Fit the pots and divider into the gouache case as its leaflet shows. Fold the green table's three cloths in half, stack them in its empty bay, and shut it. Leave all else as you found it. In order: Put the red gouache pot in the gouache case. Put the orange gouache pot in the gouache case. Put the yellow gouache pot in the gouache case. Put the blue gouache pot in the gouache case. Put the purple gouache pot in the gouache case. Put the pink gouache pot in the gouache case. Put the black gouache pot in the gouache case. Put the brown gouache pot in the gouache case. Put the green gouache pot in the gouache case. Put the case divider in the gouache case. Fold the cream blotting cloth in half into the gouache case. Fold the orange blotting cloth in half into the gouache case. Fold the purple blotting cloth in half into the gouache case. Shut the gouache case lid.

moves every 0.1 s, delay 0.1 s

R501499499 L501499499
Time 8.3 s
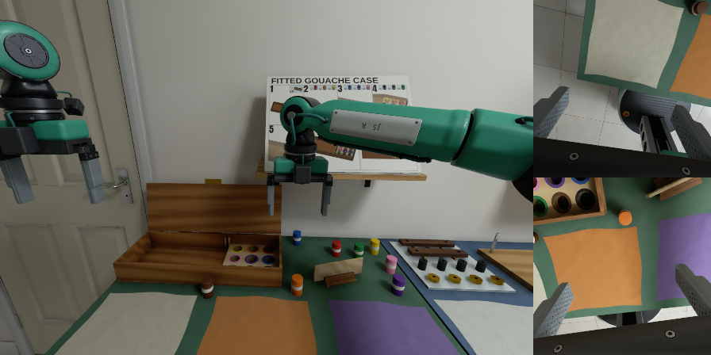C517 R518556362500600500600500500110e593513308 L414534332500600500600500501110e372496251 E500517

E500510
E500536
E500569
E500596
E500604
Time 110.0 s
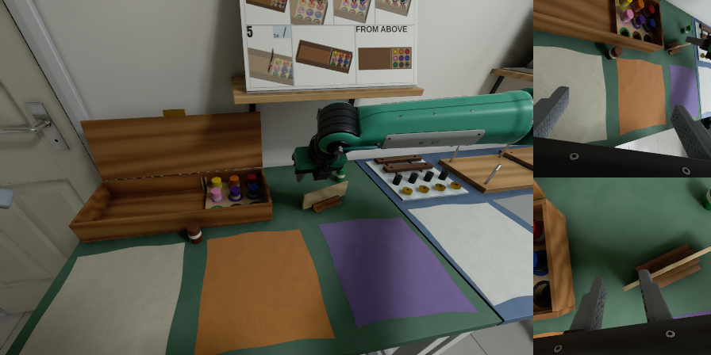C536 R528586368492586550599500516035e621524316 L417547296552566554582444490110e340557202 E488536

L510499505500503495500e494542544
Re500500501 L507500509500502496500e494533538
Re499501501 L508503518e494525543
L508504526e496509542
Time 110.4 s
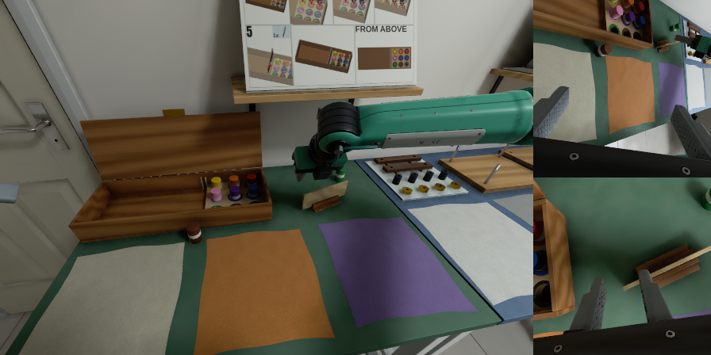C536 R528586368492586550599500516035e621524316 L419547297557563553578438489110e340560204 E488536

Re499499500 L507507532498501501500e497506545
L504509534498499503500e498500541
Re500500500 L501510531498498505500e500497534
L500509527499498505500e501494529
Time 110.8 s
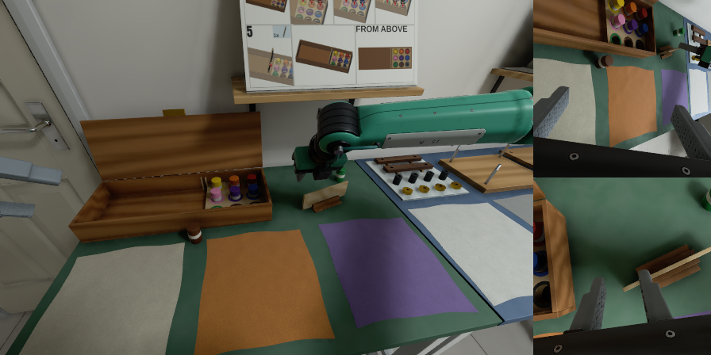C536 R528586368492586550599500516035e621524316 L420549308557565551579439490110e338562219 E488536

L500508526499498506500e501493528
Re499499500 L501508526499497507500e503489526
L501508526499497508500e504485526
Re499503501 L500507524499497509500e504484523
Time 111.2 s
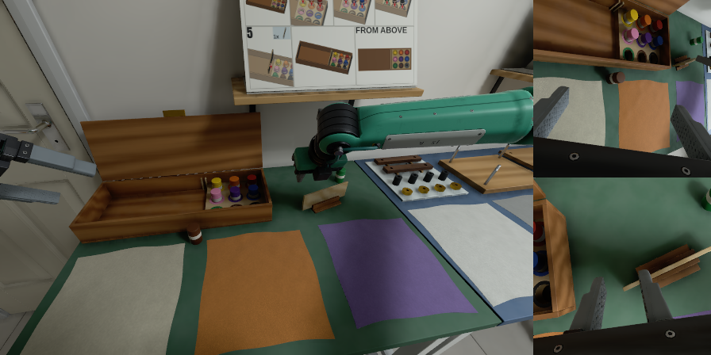C536 R528586368492587550599500516035e621523316 L420554321548571551585447494110e339559230 E488536

L499506522500497509500e505482521
L498506521500497510500e505482519
L497505520500497510500e506481519
L496505519500496510500e506480516
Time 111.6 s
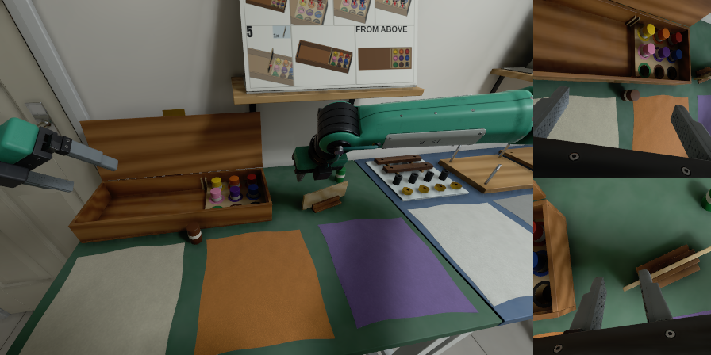C536 R528586368492586550599500516035e621524316 L419556330538577552590457497110e341552239 E488536

L494503518500496510500e506479514
L493502516500496510500e507479513
L492501515501496510500e507480511
L492500513501496510500e507481510
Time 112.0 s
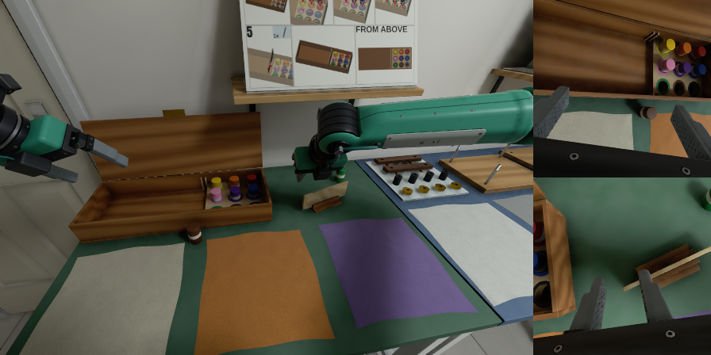C536 R528586368492586550599500516035e621523316 L416559339522582553596472503110e343543245 E488536

L491499512501496509500e507481508
L490498510501496508500e506482505
L490498509501497508500e506484505
L490497508501497508500e506485505
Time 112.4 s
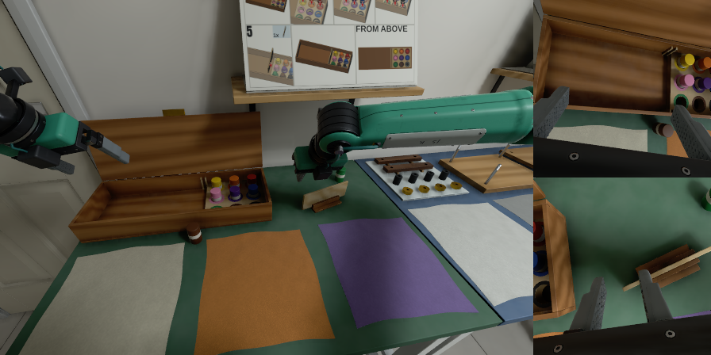C536 R528586368492586550599500516035e621524316 L412558344508583555598484508110e346535247 E488536

L490497507501497507500e506486504
L491496506501497506500e506486503
L492496505501497506500e505488503
L493496504501497505500e504490503
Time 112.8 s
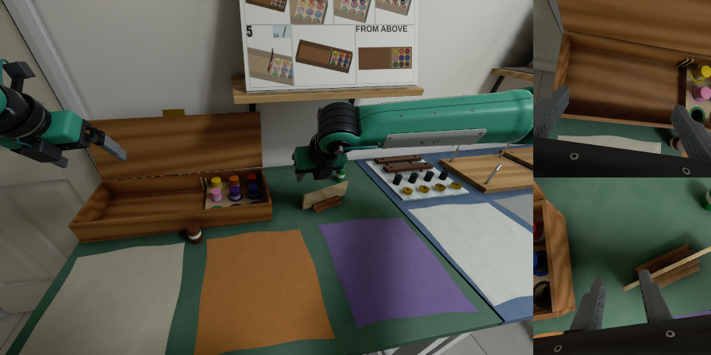C536 R528586368492586550599500516035e621524316 L408558347499583556599493512110e348529248 E488536

L494497503500498504500e503492502
L495498502500498503500e503494502
L497498501e502496501
L498498500
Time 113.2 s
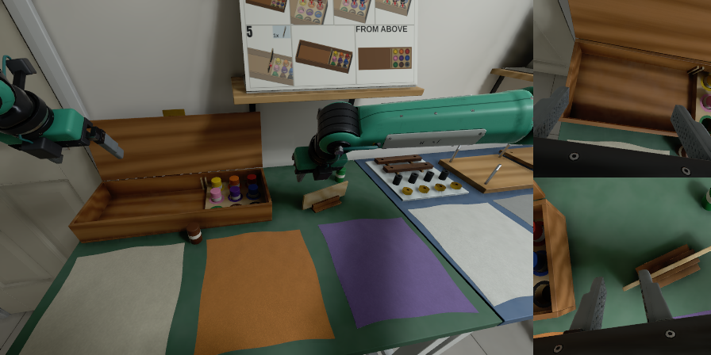C536 R528586368492587550599500516035e621524316 L406557349492582556599499515110e349526249 E488536

L499498499501500501500
hold
hold
hold
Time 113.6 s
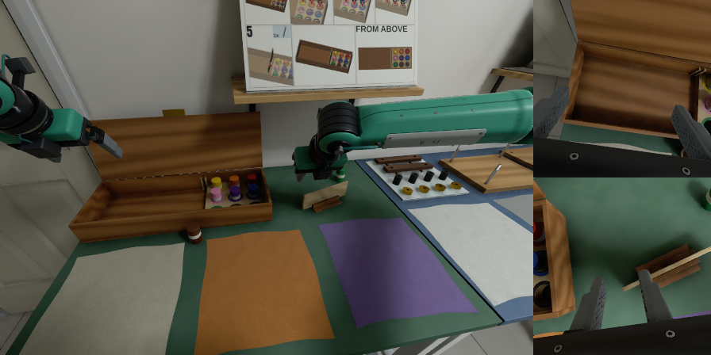C536 R528586368492586550599500516035e621524316 L405556349491582557599500516110e349525248 E488536

L506497506500500500474
L511494515
L518491525
L522489532
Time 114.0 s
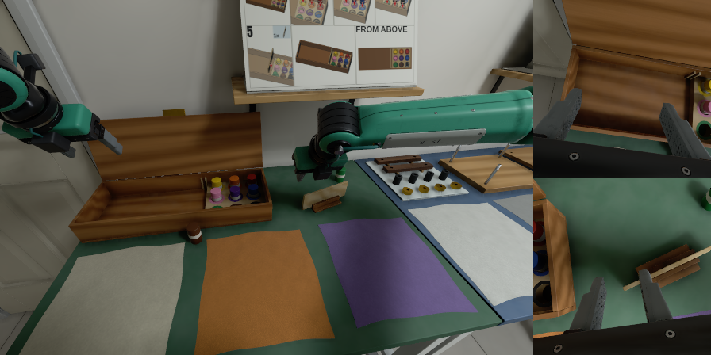C536 R528585368492586550599500516035e621524316 L407555352491582557599500516084e351524252 E488536

L524488535500500500500
L524487536e527485535
L524487535
L524487535
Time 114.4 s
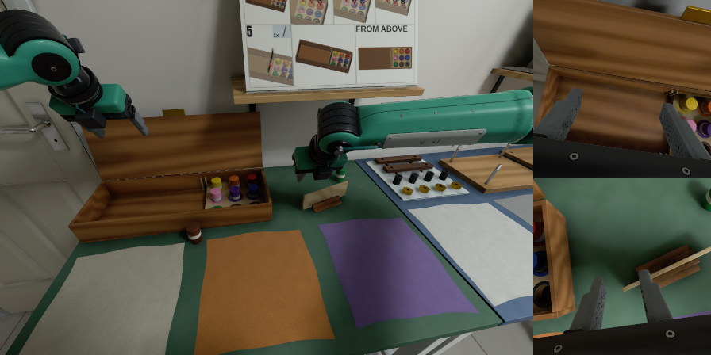C536 R528586367492587550599500516035e621523316 L416551366491582556599500516084e361518266 E488536

L524488535
L524488535
L523487535e534493530
L522488534e534494528
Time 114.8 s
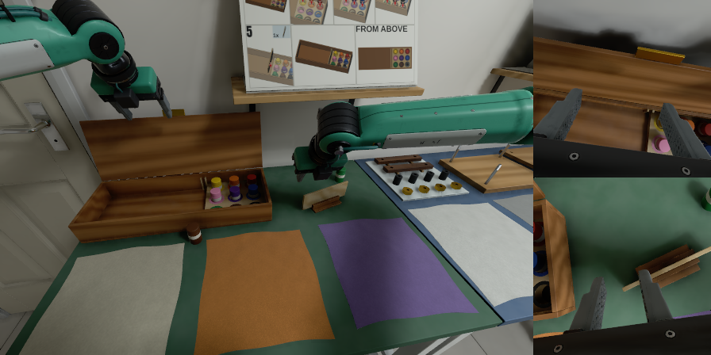C536 R528586367492586550599500516035e621523316 L427545383491582556599500516084e373514279 E488536

L519489527
L514493519
L506495510
hold
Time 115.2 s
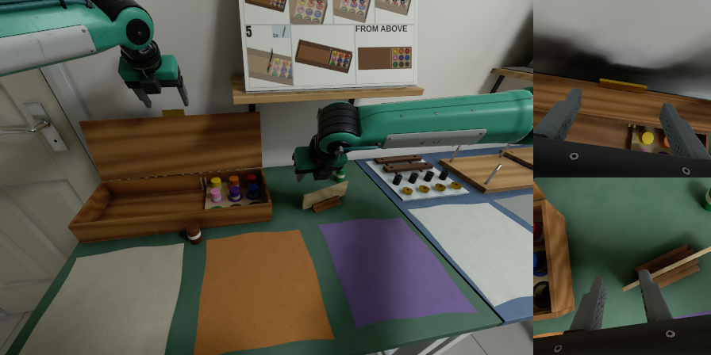C536 R528586367492586550599500516035e620523316 L434542394491582556599500516084e384512288 E488536

hold
hold
hold
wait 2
L499499499
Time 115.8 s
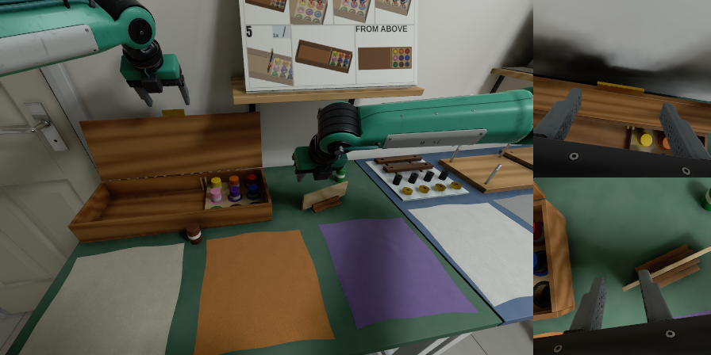C536 R528586367492586550599500516035e621524316 L435542394491582557599500516084e385513289 E488536

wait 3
L498502501
L498506504
L497510507
L497512509
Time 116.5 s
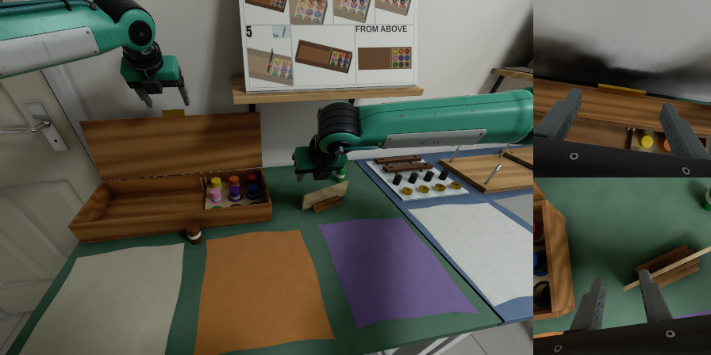C536 R528586367492586550599500516035e621524316 L434543396491582557599500516084e385513290 E488536

L497510508
L498507506
L499503502
hold
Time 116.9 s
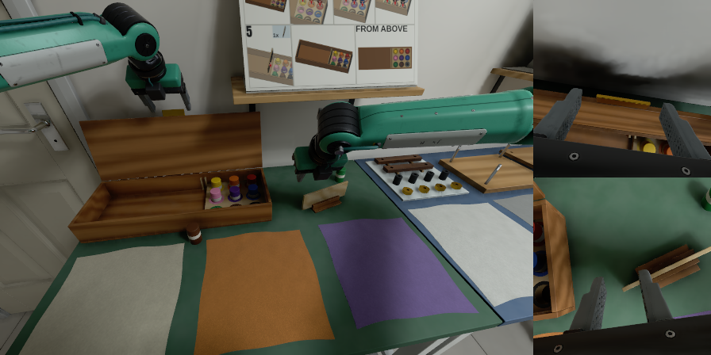C536 R528586367492587550599500516035e621524316 L433547399491582557599500516084e386516292 E488536

L500499499
hold
hold
L499502500
L499505501
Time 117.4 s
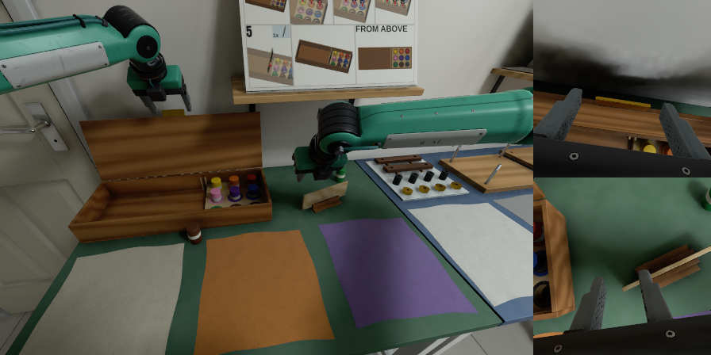C536 R528586367492586550599500516035e621524316 L433548400491582557599500516084e386516292 E488536

L499506502
L500506502
hold
hold
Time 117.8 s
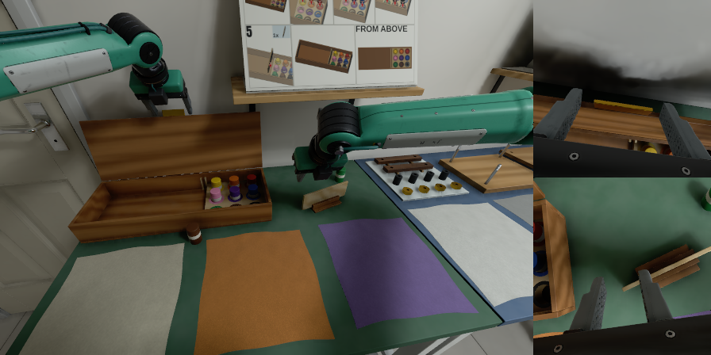C536 R528586367492586550599500516035e621524316 L433551401491582557599500516084e386518293 E488536

hold
L499499499500500500497
hold
L500500499500500500497
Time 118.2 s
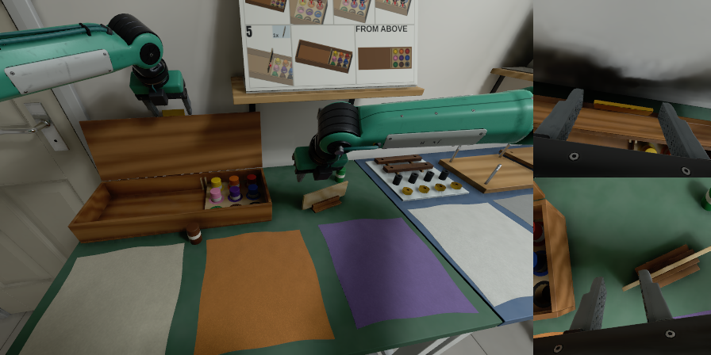C536 R528586367492586550599500516035e621524316 L433551401491582557599500516081e386518293 E488536

hold
L500499499500500500497
hold
L499499499500500500497
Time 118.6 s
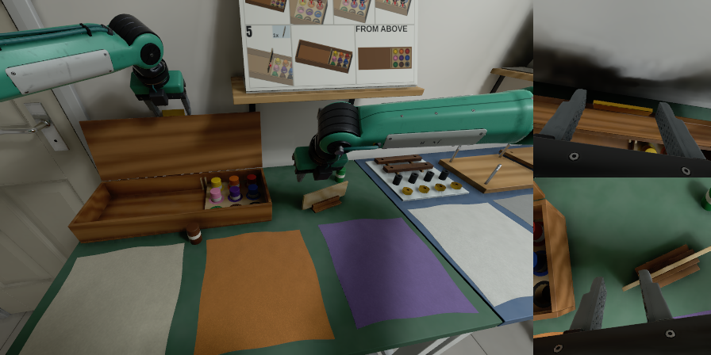C536 R528586367492586550599500516035e621524316 L433551401491582557599500516075e386518293 E488536

L499499498
L499499498500500500497
hold
L500499499500500500497
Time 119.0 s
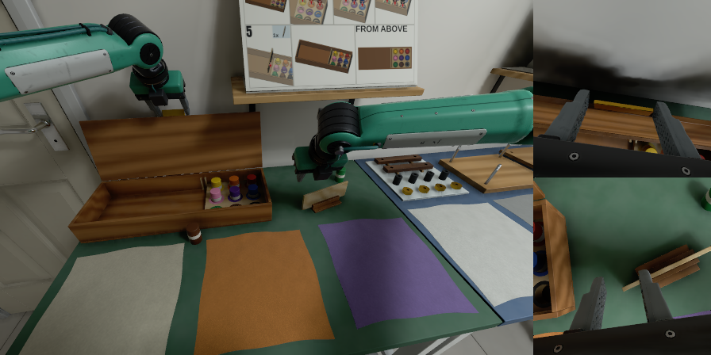C536 R528586367492586550599500516035e621524316 L433551401491582557599500516069e386518293 E488536

hold
L500499499500500500497
hold
L500499499500500500497
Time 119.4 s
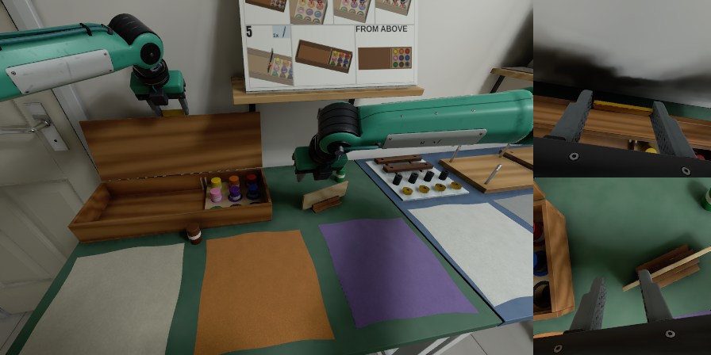C536 R528586367492586550599500516035e621524316 L433551401491582556599500516063e386518293 E488536

hold
L499499498500500500497
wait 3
L500498494501500500500e499497497
L501497489
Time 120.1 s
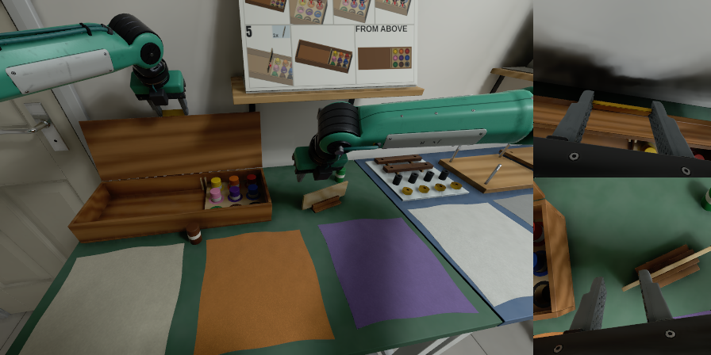C536 R528586367492586550599500516035e620524316 L433551401491582556599500516060e386518293 E488536

L502496482502500500500
L503495478503500500500
L503496475503500500500
L503497475502500500500
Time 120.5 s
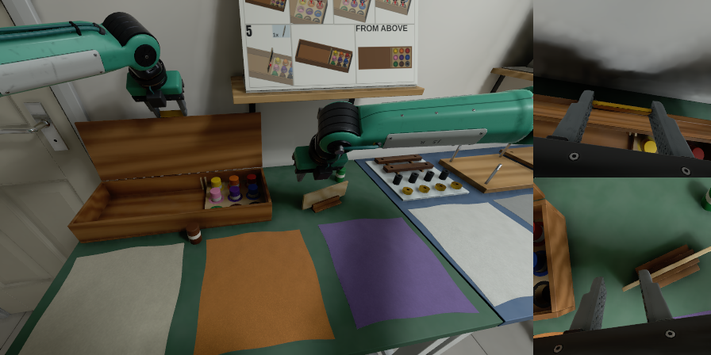C536 R528586367492586550599500516035e621523315 L434550396491581558599500516060e383516289 E488536

L503498475502500500500e490494488
L503499475502500500500
L503499475503500500500
L503500475503500500500
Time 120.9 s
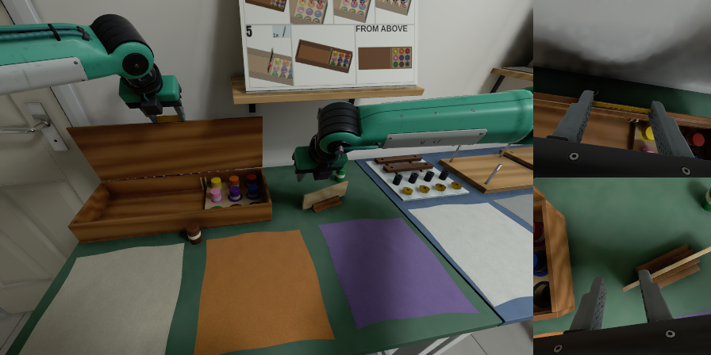C536 R528586367492586550599500516035e621524316 L435550385490578562599500516060e378514283 E488536

L503501475
L503503475502499500500
L503504476503499500500e492498490
L503505476503500500500e492499490
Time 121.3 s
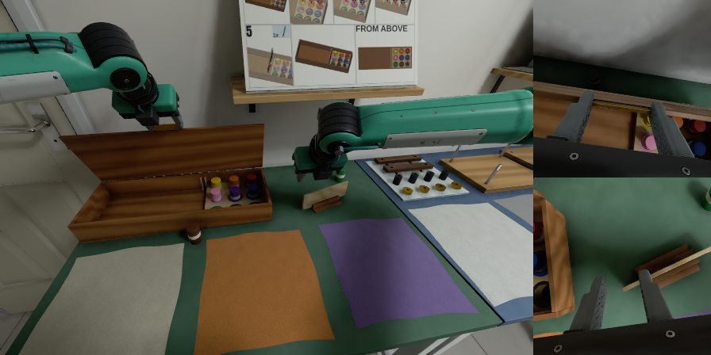C536 R528586367492587549599500516035e621524315 L437552376489576565599500516060e373513278 E488536

L503507476503500500500e492501491
L503508477502500500500e493502493
L503509478502500500500e493502494
L503510478502500500500e493503494
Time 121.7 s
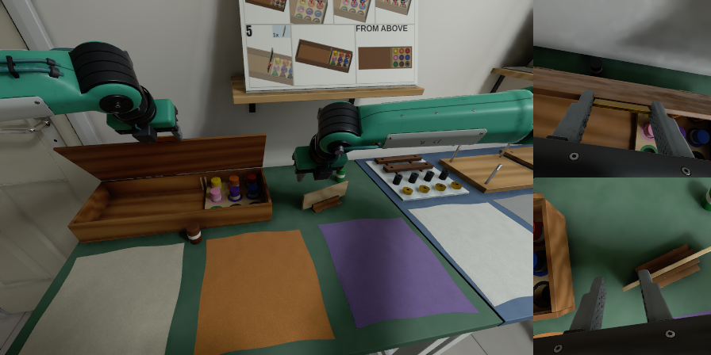C536 R528586367492587549599500516035e621523316 L438555367489573568599500516060e370513274 E488536

L503512478503500500500e494504495
L503512480503500500500
L502510484502500500500
L502507488
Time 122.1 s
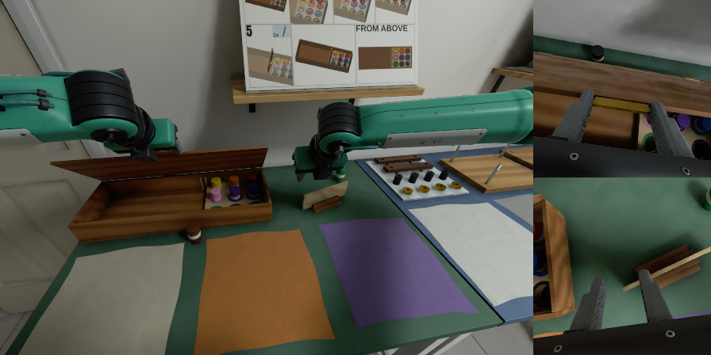C536 R528586367492587549599500516035e621523316 L440561359488570571599500516060e367514272 E488536

L501503492
hold
hold
hold
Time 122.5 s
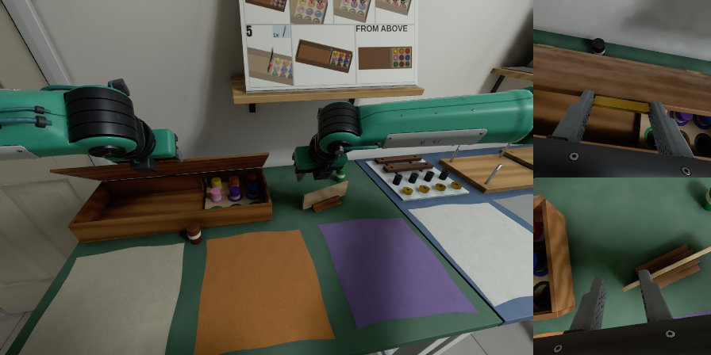C536 R528586367492586550599500516035e621523316 L440563356488569571599500516060e366515271 E488536

L500502497501501500500
L500505495502501500500
L501510493502500500500
L501513492
L501516491502500500500
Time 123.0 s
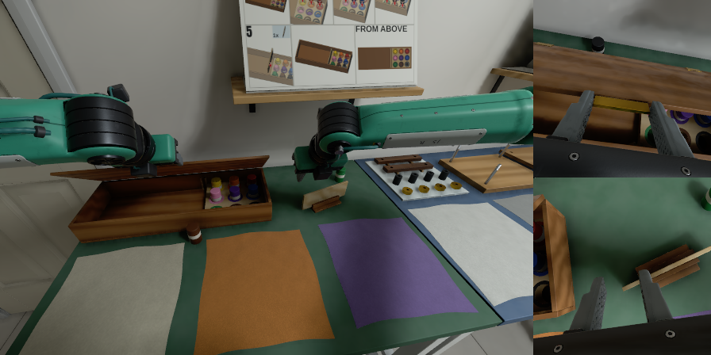C536 R528586368492586550599500516035e621524316 L440565355488568573599500516060e365516272 E488536

L501517491502500500500e499506503
L501519490503500500500e499506503
L501520489503500501500
L501521490
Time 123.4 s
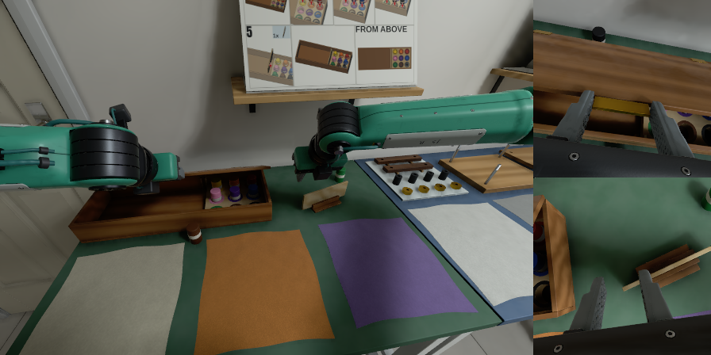C536 R528586368492586550599500516035e620524316 L441572351488565575599500516060e364518272 E488536

L501519491502500500500
L501515493502500500500
L501511494
L500506497501500500500
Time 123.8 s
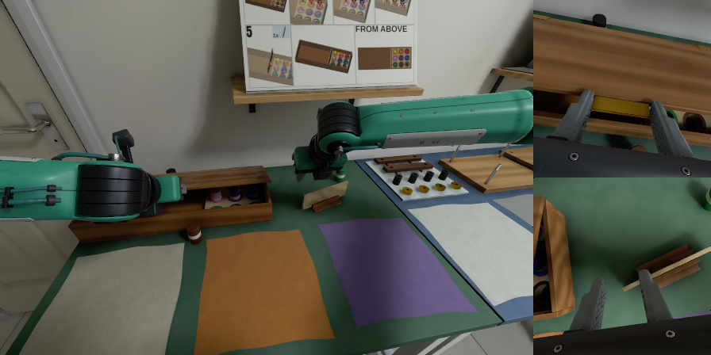C536 R528586368492586550599500516035e621524316 L442580347488563577599500516060e364522274 E488536

L500502498
hold
hold
L500503498
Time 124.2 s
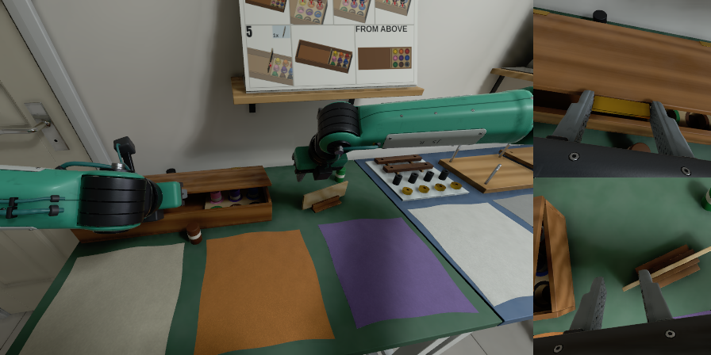C536 R528586368492586550599500516035e621524316 L442582347488562577599500516060e364523275 E488536

L501508496501500500500e502503504
L501514495502500501500e503506507
L501517495502500501500e502509508
L501518495502500500500e501512508
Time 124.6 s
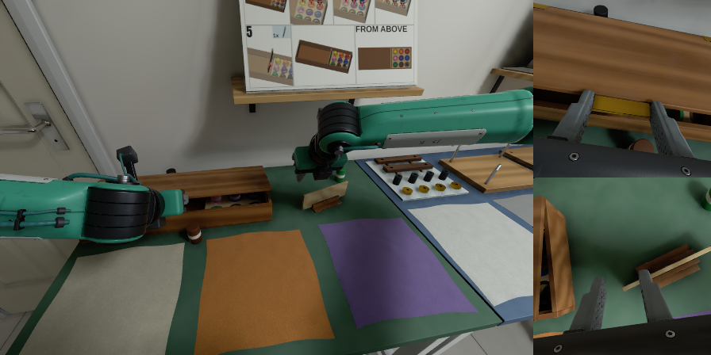C536 R528586368492586550599500516035e621524316 L442585346487561578599500516060e364524276 E488536

L501517496502500500500e501512508
L500514497502501500500e500511505
L500511497e499509503
L500508498501500500500e500508504
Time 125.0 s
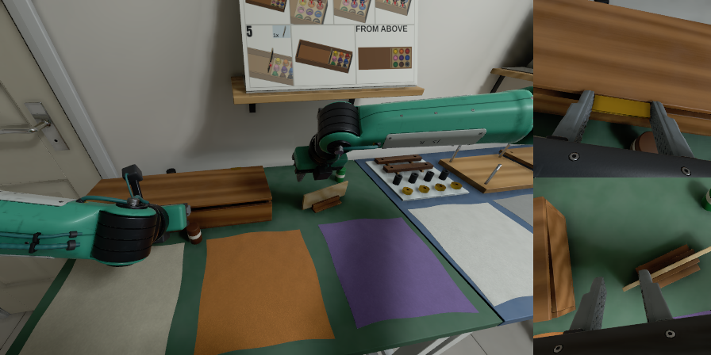C536 R528586368492587550599500516035e621523316 L442593345487559580599500516060e365529279 E488536

L500506498501500500500e501505503
hold
hold
hold
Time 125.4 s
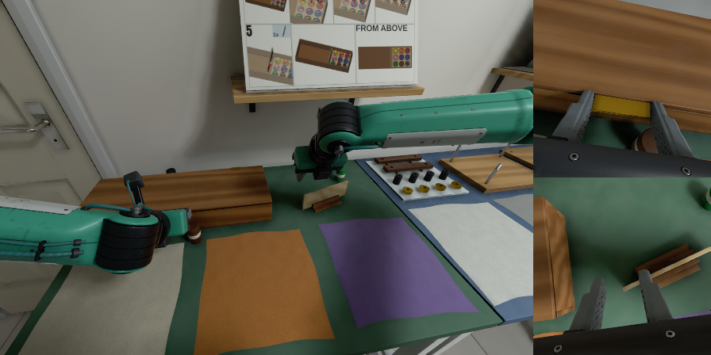C536 R528585367492587549599500516035e621523316 L442595344487558581599500516060e365530280 E488536

hold
R491500501500500500510
R479502503
R466503506
R457504509
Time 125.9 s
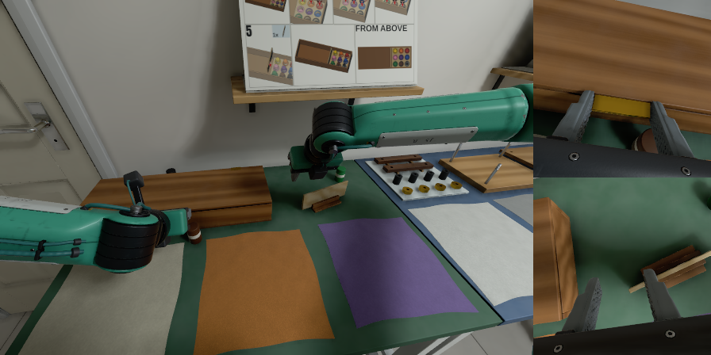C536 R524586368492587549599500516045e617523318 L442595344486558580599500516060e365530280 E488536

R453504509
R452504509e452494523
R452503507501498500500e453495519
R452502506501496500500e455499517
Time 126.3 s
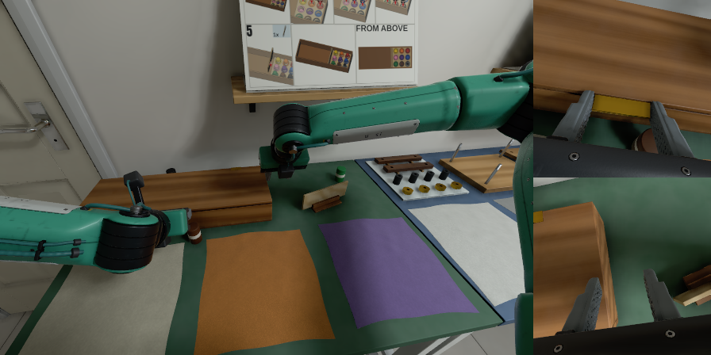C536 R505588372492587549599500516045e599520328 L442595344487558580599500516060e365530280 E488536

R452501504500494500500e457503515
R452500504500494500500e458503513
R452500504500494501500e458504511
R451500504501494501500
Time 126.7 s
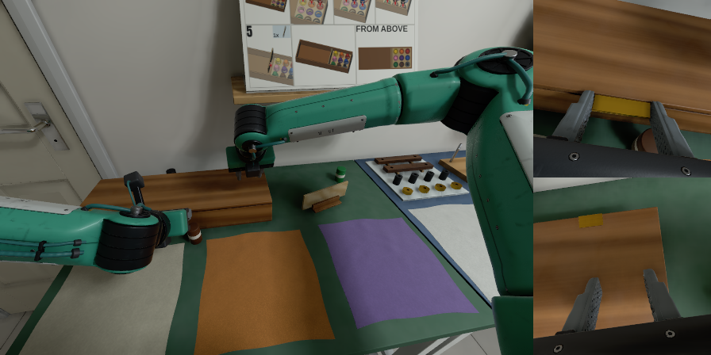C536 R488589375490587549598499521045e580520334 L442595344487558580599500516060e365531280 E488536

R452500507501494500500
R453500510500494500500
R454499514500495501500
R455499516501495501500
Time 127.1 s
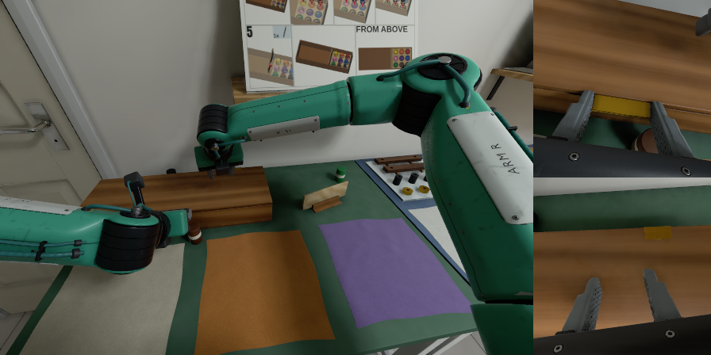C536 R465590378485587547595499530045e563523337 L442595344487558580599500516060e365531280 E488536

R456499517501495500500
R456499517501496500500
R456498517501496501500
R456500517500496501500
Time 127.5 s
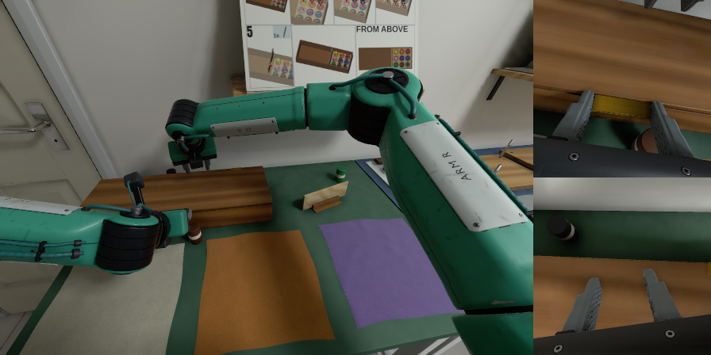C536 R446590385482587547593499536045e545528338 L442595344487558580599500516060e365531280 E488536

R457504517500497500500
R458508516501498500500
R466509512
R477507508
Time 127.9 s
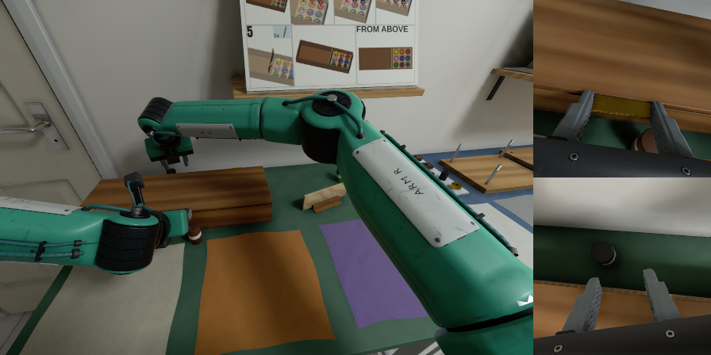C536 R427592393480587545591500541045e525536335 L442595344487558581599500516060e365531280 E488536

R489503504
hold
hold
R502499500
